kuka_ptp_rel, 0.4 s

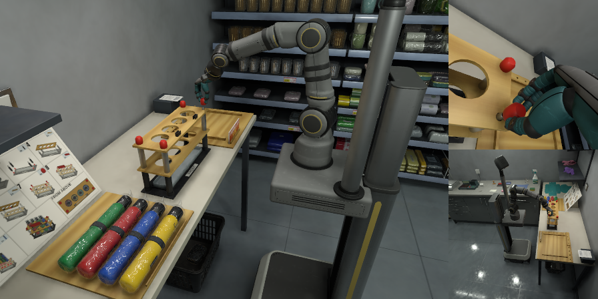R joints 17 3 10 109 -25 36 39, 504 -90 1089, 0 -1 -100, 86 -51 1, 17, tips 12 22 105, 18 52 105, 4 52 105. Torso joints 579. Base. Camera 75 965 1524, 27 -82 -51, -95 -30 -2

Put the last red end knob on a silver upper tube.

PTP_REL {A1 0.17, A2 0.05, A3 -0.08, A4 0.01, A5 0.15, A6 -0.14, A7 -0.31}
GRIP(2.4)
